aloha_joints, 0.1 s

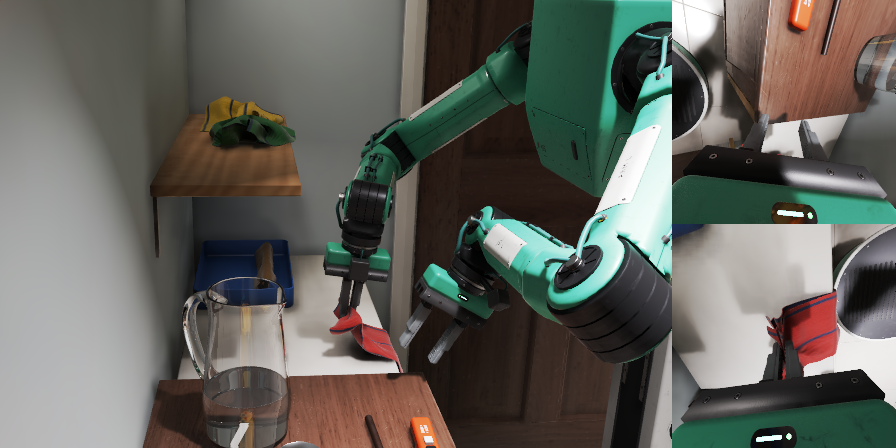R joints 49 25 -80 106 44 -90 -13, 482 -45 73, 14 -1 -99, -99 1 -14, 6. L joints 49 47 -99 134 12 -86 5, 392 161 102, 50 0 -86, 86 0 50, 45. Torso joints 727. Base. Camera 639 1175 618, -10 -95 -30, -99 10 2
[0.861, 0.812, -1.724, 2.343, 0.216, -1.505, 0.096, 0.41, 0.851, 0.435, -1.401, 1.844, 0.765, -1.566, -0.220, 0.05, 0.727, 0.000, 0.000, 0.000]

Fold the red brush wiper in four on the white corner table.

[0.860, 0.812, -1.724, 2.343, 0.216, -1.504, 0.096, 0.41, 0.853, 0.417, -1.386, 1.746, 0.814, -1.525, -0.289, 0.05, 0.727, 0.000, 0.000, 0.000]
